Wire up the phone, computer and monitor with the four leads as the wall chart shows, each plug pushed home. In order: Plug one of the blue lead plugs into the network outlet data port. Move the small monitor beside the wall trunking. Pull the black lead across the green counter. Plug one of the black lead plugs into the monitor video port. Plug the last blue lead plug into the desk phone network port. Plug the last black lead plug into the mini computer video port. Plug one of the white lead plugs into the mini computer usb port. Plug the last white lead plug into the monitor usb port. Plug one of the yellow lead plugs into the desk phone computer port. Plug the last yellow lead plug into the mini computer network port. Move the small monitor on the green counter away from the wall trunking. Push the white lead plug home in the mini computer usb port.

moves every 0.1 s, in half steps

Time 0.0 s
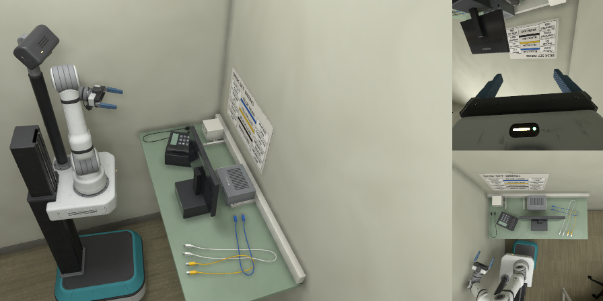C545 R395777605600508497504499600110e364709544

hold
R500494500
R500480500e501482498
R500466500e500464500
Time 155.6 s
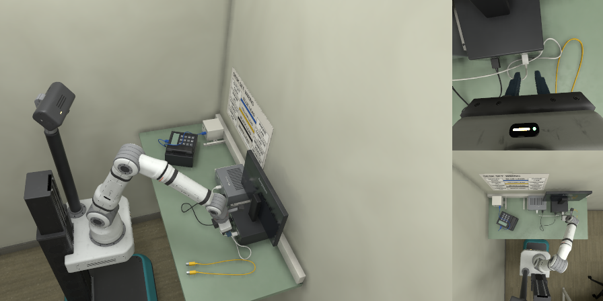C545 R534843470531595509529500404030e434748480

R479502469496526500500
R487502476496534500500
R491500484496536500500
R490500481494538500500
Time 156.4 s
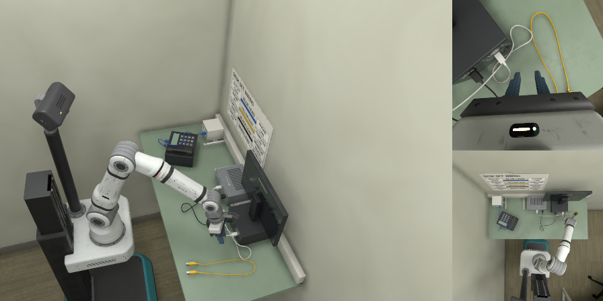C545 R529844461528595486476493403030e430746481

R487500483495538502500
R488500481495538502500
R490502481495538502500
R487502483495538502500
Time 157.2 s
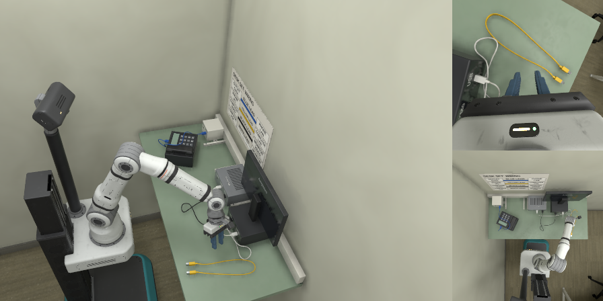C545 R523845454511594469428486432030e433748482

R487500483496536505500
R487502483498536506500
R489502483499538504500
R487502483499538504500
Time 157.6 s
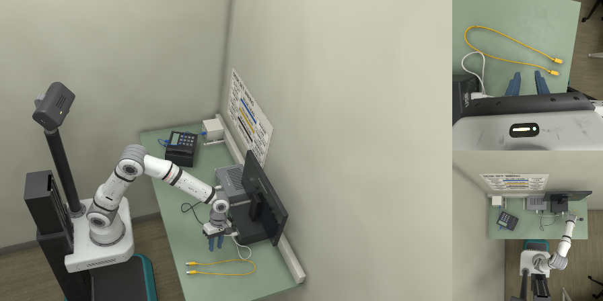C545 R521845450499594466412483455030e438750481

R487500484498536506500
R485500484498536506500
R485502484499536504500
R487500484499534504500
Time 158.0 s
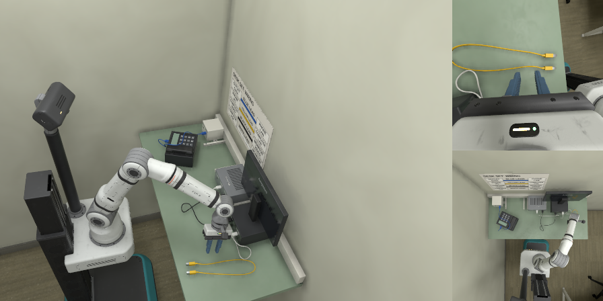C545 R517845446486594468404479481030e441752479

R493500491499522504500
hold
hold
hold
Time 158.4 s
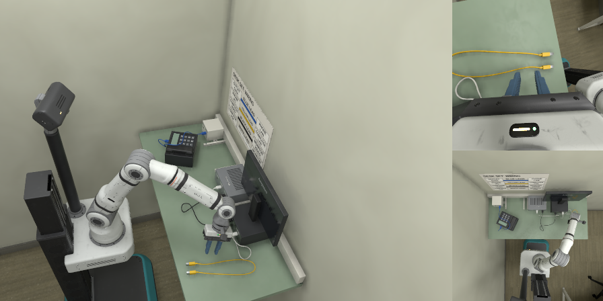C545 R517845445483593468403478487030e443753478

R494500493502516501500
R488500487501532503500
R485502482500536504500
R487502484500536504500
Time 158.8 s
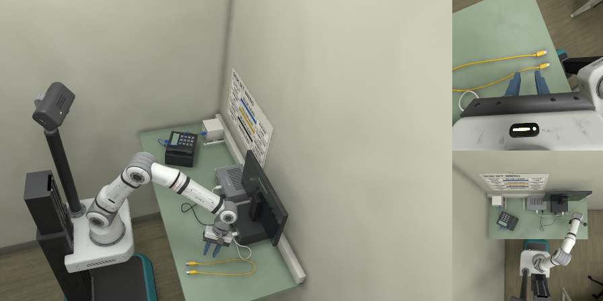C545 R515846443474593474403476508030e445754476

R486500486502536505500
R487500484502538505500
R487502484500538504500
R486502486500536504500
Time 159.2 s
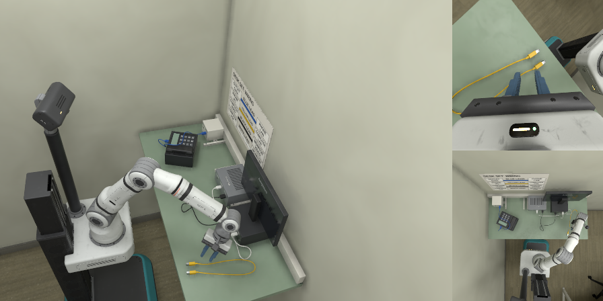C545 R512846439465592484410472535030e448757472

R486502486502536505500
R486502486503538503500
R486502486503538503500
R486500486503536503500
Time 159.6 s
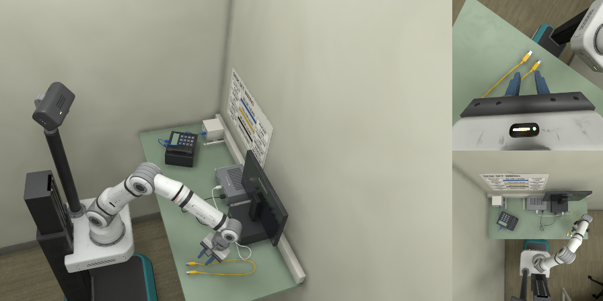C545 R509846436460591497425469558030e450759468

R488502487503536503500
R488504487503536503500
R486502486504536501500
R488502487506536502500
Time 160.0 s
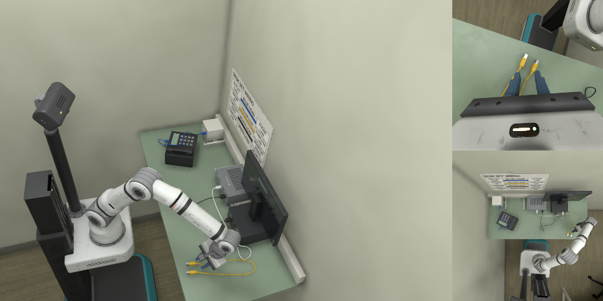C545 R506847433459591511444466575030e450760463

R487504489506538502500
R488506487504538501500
R487506489504536501500
R487506489504536501500
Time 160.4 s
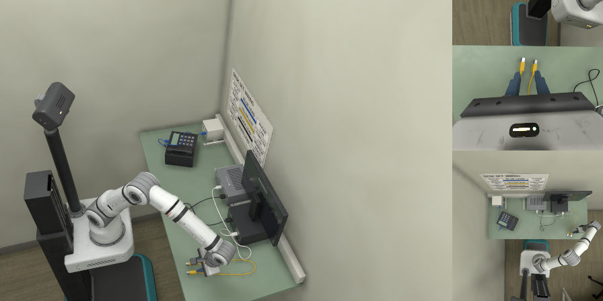C545 R503848431463589525468462587030e449761458

R489506490504536501500
R489508490504536500500
R490520488504528500500
R491530490502518501500
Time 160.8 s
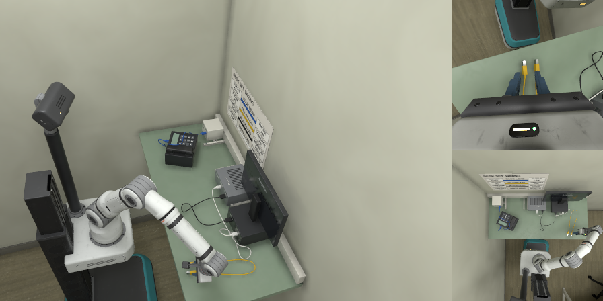C545 R501852428470588536489459591030e447761453

R496522494
R499506497500502500500
hold
hold
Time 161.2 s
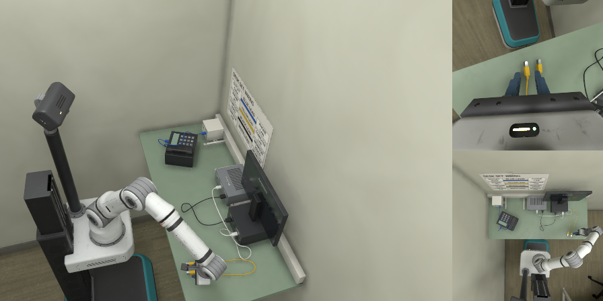C545 R501853428470588537491459591030e447762452

R499520508500496500487
R498538512500494500500
R498540510500494500500
R499530504
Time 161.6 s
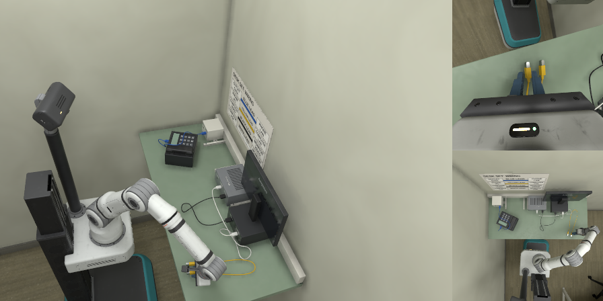C545 R500860430469588536488459590017e449763452

R499522502
R500514500
R500508500
hold
hold
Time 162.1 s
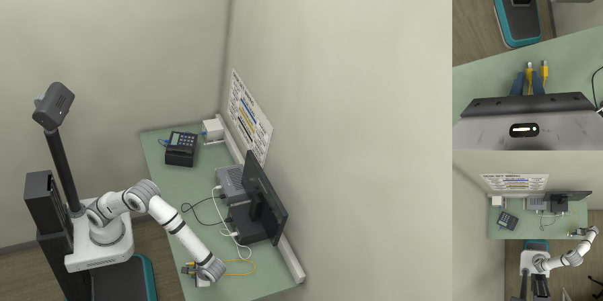C545 R500862430469588536488459590017e450764451

R500506504
R498504510
R498506512
R498508512
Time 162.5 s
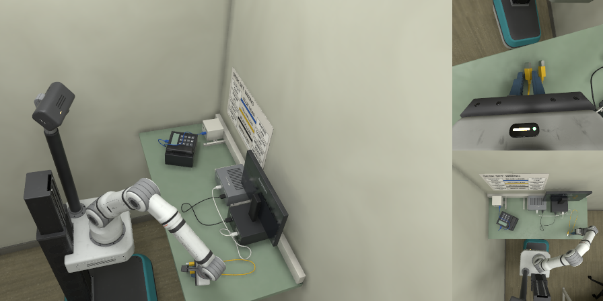C545 R500862432469588536488459590017e450763452

R498508510498500499500
R499508508
hold
hold
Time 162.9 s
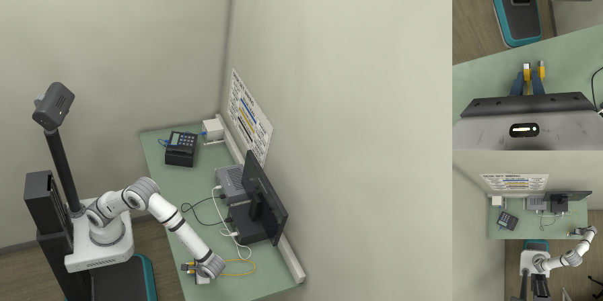C545 R500863432470589535488460591017e449763453

R500504504502500501497
R500504504502500501496
R500504504502500501509
R499504504500500500497
R499504504
R499504504502500501496
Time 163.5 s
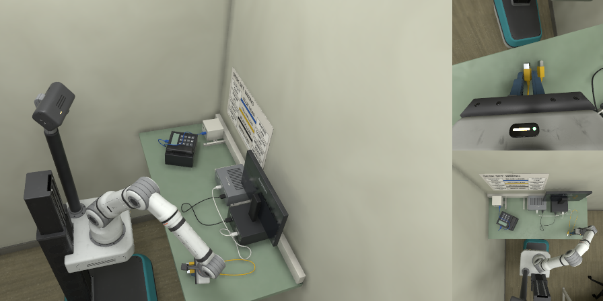C545 R500863433470589535488460591016e449763453

R499504504500500500509
R499506502485500499497
R499506502472500496500
R500508500465500496496
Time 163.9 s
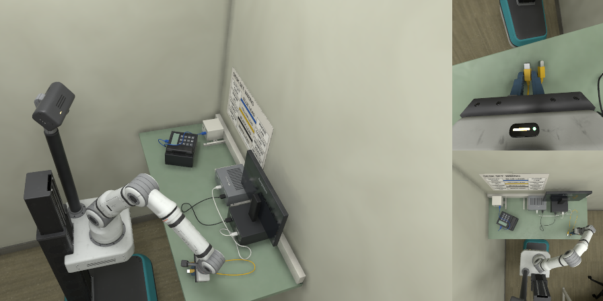C545 R500863433471592525487470594015e448760457

R500508500463500495500
R501508498463500495500
R501506498465500496500
R501506498478500496500
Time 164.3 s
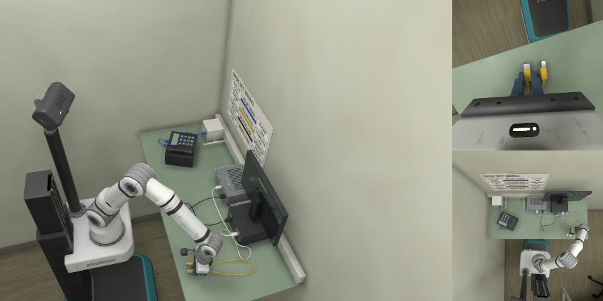C545 R500864433474597500487497599013e444756464

R500504500492500499496
R500504500500500500509
hold
hold
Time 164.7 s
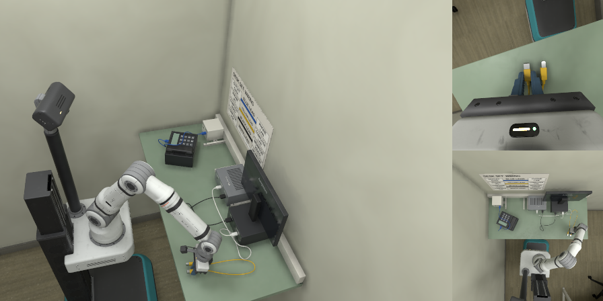C545 R500864433475597497486500599013e444755465

hold
hold
hold
R500504500500500500492
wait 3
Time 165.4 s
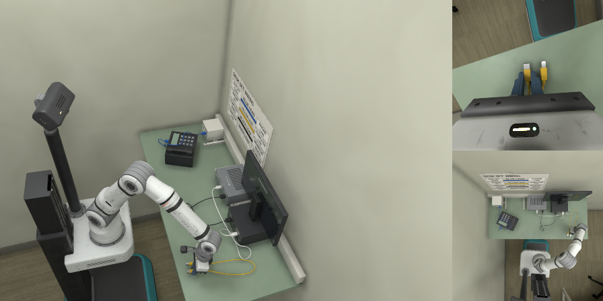C545 R500864433475597496486500599013e444755465

hold
R500500500
R500492500e503490499
R500478500e503476499
R500464500e503464499
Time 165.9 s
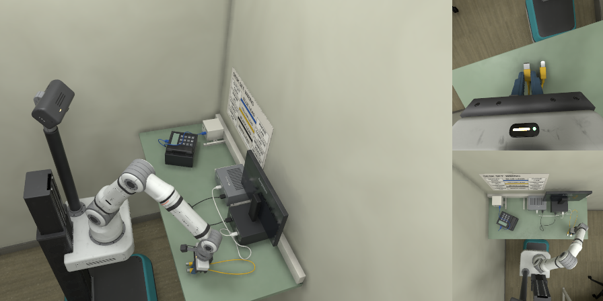C545 R500861433475597496486500599013e444753465

R500454500e500458500
R500446500e496454500
R500450500e497456501
R500454500e500458500
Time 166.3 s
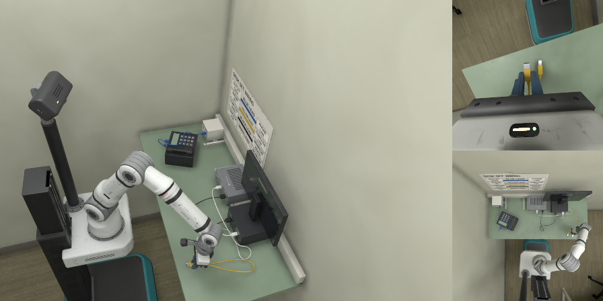C545 R500850433475597496486500599013e443743466

R500458500e500458500
R500458500e500458500
R500458500e501460498
R500462500e503460499
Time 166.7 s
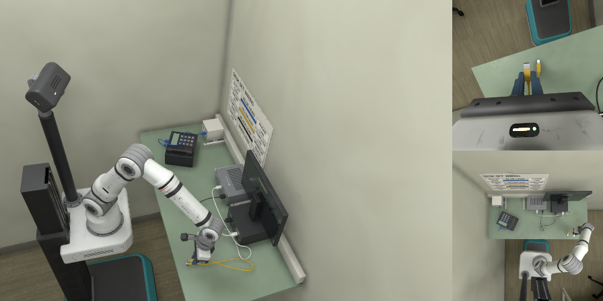C545 R500841433475597496486500599013e443734466

R500460500e503460499
R500460500e500460500
R500460500e500460500
R498458499e500460500
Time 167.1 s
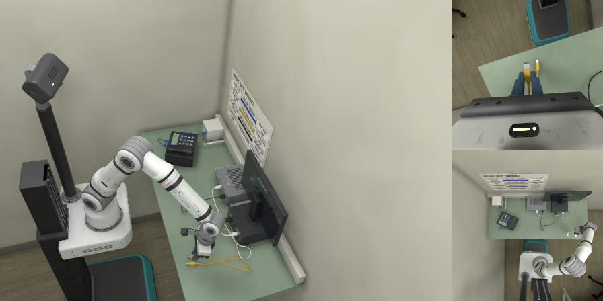C545 R500832433475597496486500599013e443725466

R500460500e500460500
R500462500e503462499
R500468500e505462498
R500480500e505472498
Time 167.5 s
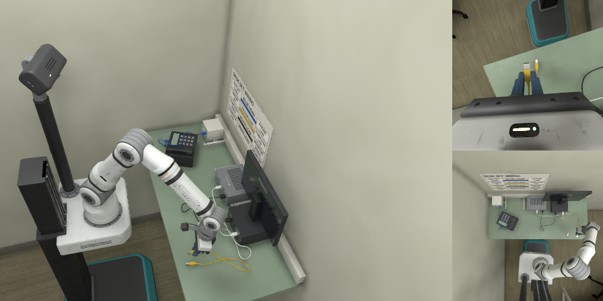C545 R500824433475597496486500599013e444716465

Re503488499
hold
hold
hold
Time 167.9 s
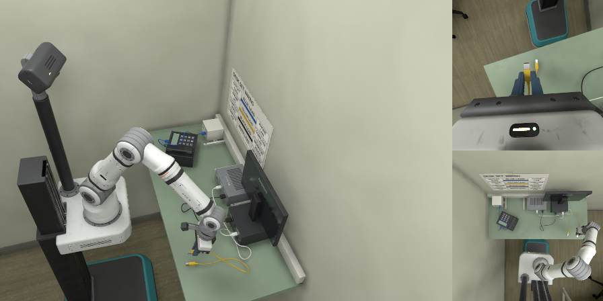C545 R500824433475597496486500599013e444715465

hold
hold
R495478526500492500500
R489458552500484500500
R487446565500474500500
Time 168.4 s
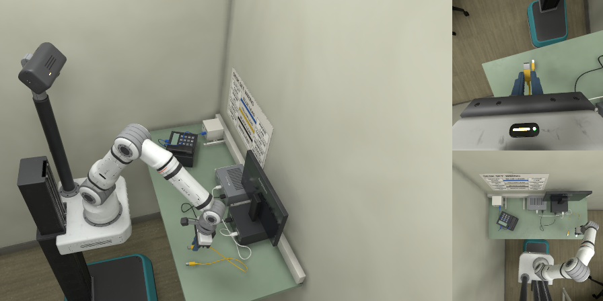C545 R499820438475597495480500598013e440712469

R486444567502466501500
R487446570502462501500
R486446572500462500500
R485450575499462502500
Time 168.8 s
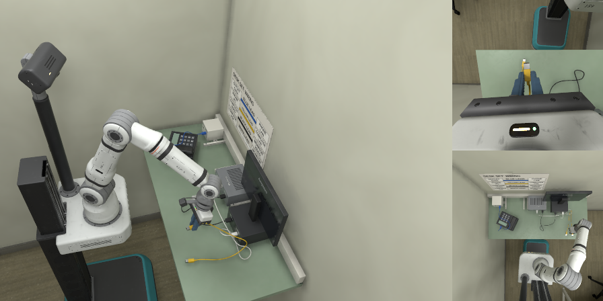C545 R496808454478597488454501589012e429706479

R484456577501462503500
R481466580502462501500
R480474584502462501500
R477484585502462501500
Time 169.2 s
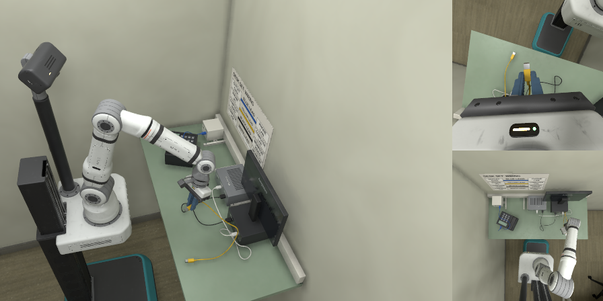C545 R492800472482597482430500572013e419702485

R479494586502462501500
R478500588500462500500
R476504589500462500500
R476504589502462501500
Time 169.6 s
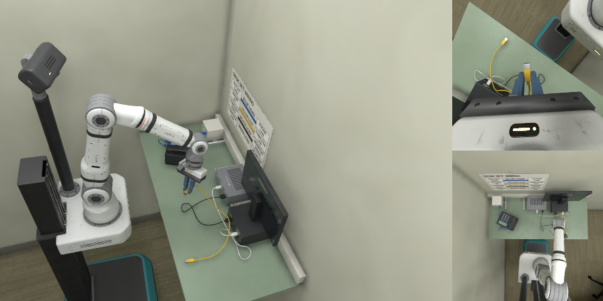C545 R487800491488596476412501548013e412701489

R474504587502462501500
R474506587502462501500
R473510586502462501500
R471514585502462501500
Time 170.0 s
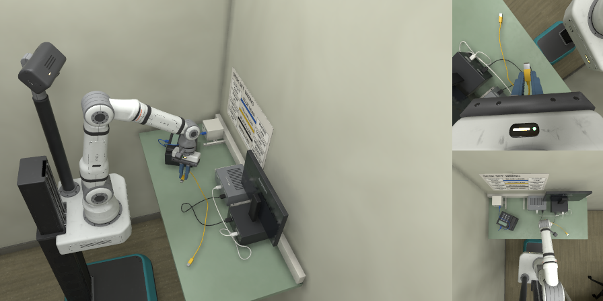C545 R481801510495596474402500521013e409701492

R467518584502462501500
R463522582502462501500
R461526582502462501500
R458528578502462501500
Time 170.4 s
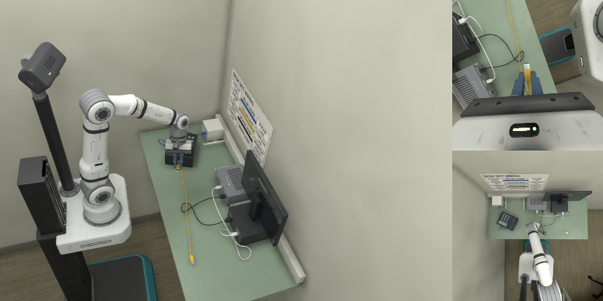C545 R473806528503596474400500492013e408701496

R457530576502462501500
R457532576502462501500
R456532578501462503500
R456532578501462503500
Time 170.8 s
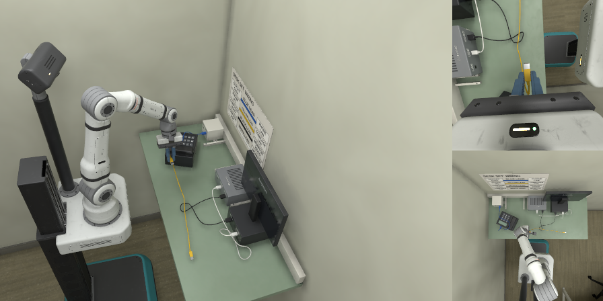C545 R463812545510596475407500463013e408702501

R456532578502462501500
R457532576502462501500
R457534576502462501500
R459538577502462501500
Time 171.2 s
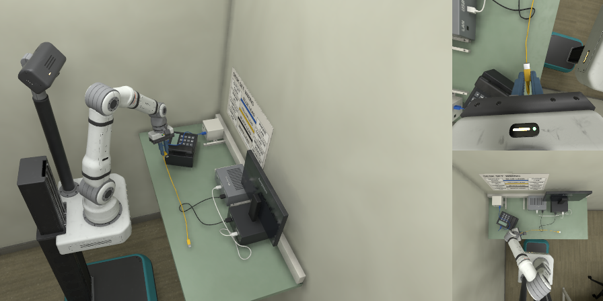C545 R453819561516596479422500438013e409703510

R459542577502462501500
R460546575500462500500
R460550573500462500500
R461552571501462503500
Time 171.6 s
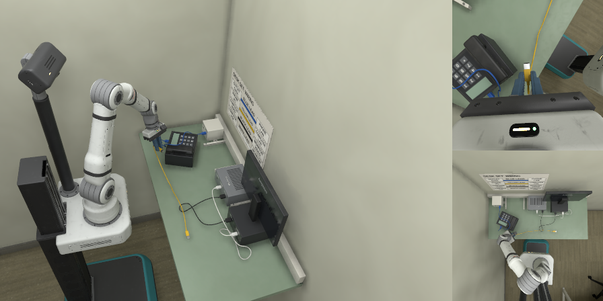C545 R444829578522596484443500418013e409708524

R464554570501462503500
R466556569502462501500
R468558569502462501500
R480564565502462501500
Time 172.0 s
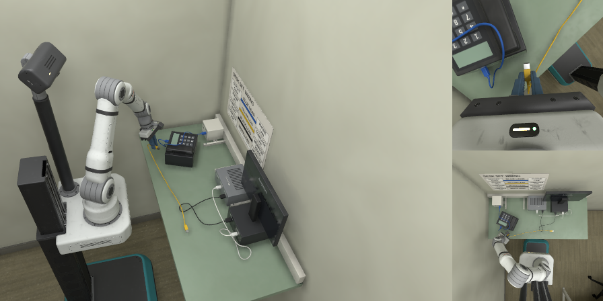C545 R436841593525597491469499405013e408715538

R496566558502462501500
R521558535500472500500
R538544514500482500500
R529524502502492501500
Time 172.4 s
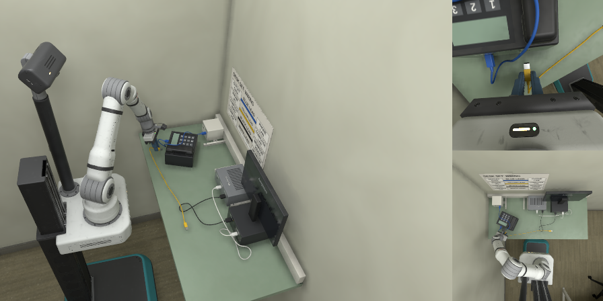C545 R439854601526597497490499400013e411723548

hold
R500500500
hold
hold
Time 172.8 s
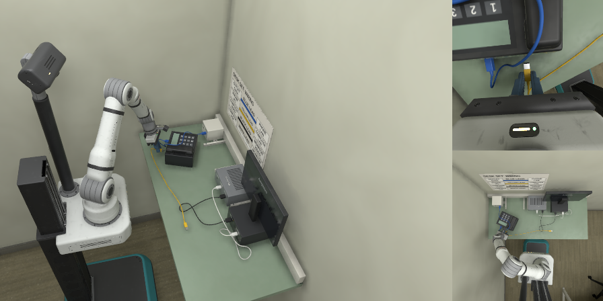C545 R441855601526597498491500400013e412723549

hold
R505498498
R513498494
R515500493
